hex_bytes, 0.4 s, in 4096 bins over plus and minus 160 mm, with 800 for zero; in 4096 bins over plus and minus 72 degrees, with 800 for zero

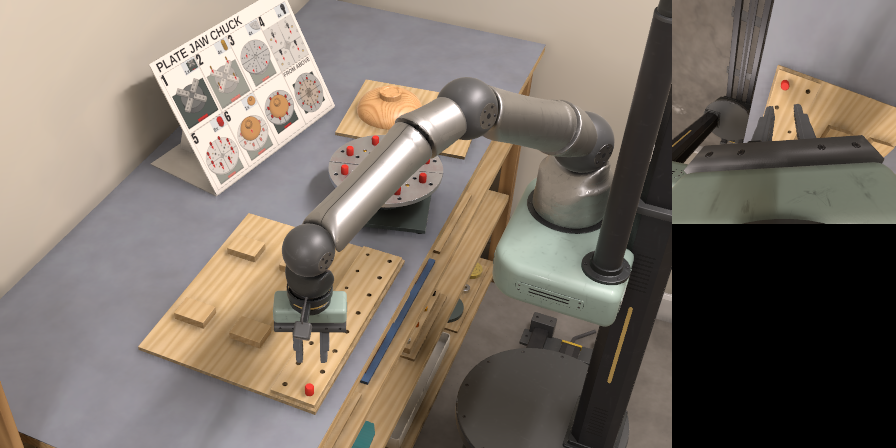R -36 1119 1000, 1 100 0, -100 1 1, 27. Base. Camera 1205, 0 65 76, 100 0 0

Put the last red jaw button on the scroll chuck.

918821907800800800C01800800800
